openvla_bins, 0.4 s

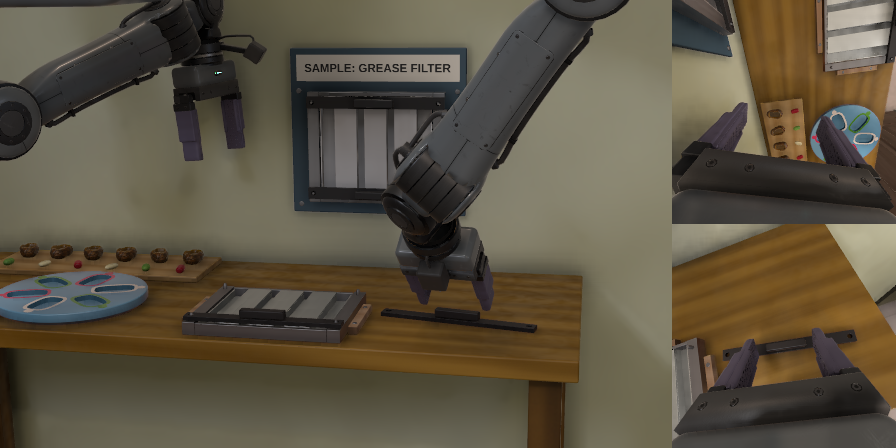R 154 90 1450, 28 58 76, 92 7 -39, 73. L -180 -115 1665, 12 97 19, -51 23 -83, 94. Camera 460, -2 -97 -23

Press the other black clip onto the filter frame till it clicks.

131 137 136 128 130 128 177 128 128 128 128 128 128 255
